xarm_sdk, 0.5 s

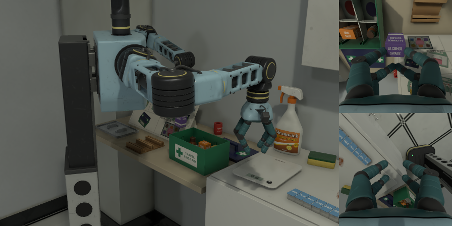R 375 -370 253, 0 -1 -100, -99 17 0, 29, tips 19 -23 131, 19 23 131, -19 23 131, -19 -23 131. L 338 229 181, 5 12 -99, -48 87 8, 33, tips 19 24 130, 19 -25 131, -19 -5 125, -19 6 125. Base. Camera -83 -1276 669, 22 93 -31, 97 -23 0
right.set_servo_cartesian([375.1, -369.6, 252.5, -180.0, -0.3, -99.7])
right.set_gripper_position(221)
right.move_thumb(18.6, -22.6, 130.9)
right.move_index(18.6, 22.6, 130.7)
right.move_middle(-18.6, 22.8, 131.1)
right.move_ring(-18.6, -22.6, 130.8)
left.set_servo_cartesian([338.4, 228.6, 181.0, 175.6, 5.9, -151.7])
left.set_gripper_position(248)
left.move_thumb(18.6, 23.8, 130.2)
left.move_index(18.6, -25.0, 130.7)
left.move_middle(-18.6, -5.3, 125.2)
left.move_ring(-18.6, 5.7, 125.4)
base.move(0.0, 0.0, 0.0)

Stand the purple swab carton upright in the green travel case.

right.set_servo_cartesian([375.6, -371.5, 251.7, -180.0, -0.3, -99.7])
right.set_gripper_position(223)
right.move_index(18.6, 22.5, 130.6)
right.move_middle(-18.6, 22.9, 131.1)
right.move_ring(-18.6, -23.0, 130.7)
left.set_servo_cartesian([318.4, 119.7, 195.4, 168.8, 7.2, -155.4])
left.set_gripper_position(133)
left.move_thumb(18.6, 4.9, 124.2)
left.move_index(18.6, 5.4, 118.8)
left.move_middle(-18.6, 3.1, 120.8)
left.move_ring(-18.6, -2.8, 120.8)
base.move(-0.2, 0.1, 0.0)
